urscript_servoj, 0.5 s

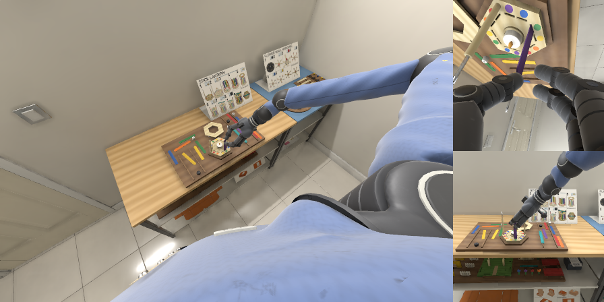R joints 85 66 -117 116 -25 5 -46, 654 -233 166, 19 64 -74, -98 9 -18, 13, tips 0 -19 177, 15 17 178, -15 17 178. Torso joints 855. Base. Head -20 55. Camera 123 -34 880, 54 -19 -82, -34 -94 0
servoj([1.4815, 1.1509, -2.0346, 2.0209, -0.4412, 0.0926, -0.7969])
rq_move(233)
set_thumb([0.000, -0.019, 0.177])
set_index([0.015, 0.017, 0.178])
set_middle([-0.015, 0.017, 0.178])
set_torso([0.855])
set_base([0.000, 0.000, 0.0000])
set_head([-0.3464, 0.9622])

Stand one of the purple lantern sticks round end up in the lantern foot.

servoj([1.6560, 0.9963, -2.1184, 2.0320, -0.7089, -0.0028, -1.4621])
rq_move(232)
set_thumb([0.000, -0.018, 0.176])
set_base([0.000, 0.000, -0.0006])
set_head([-0.3438, 0.9615])
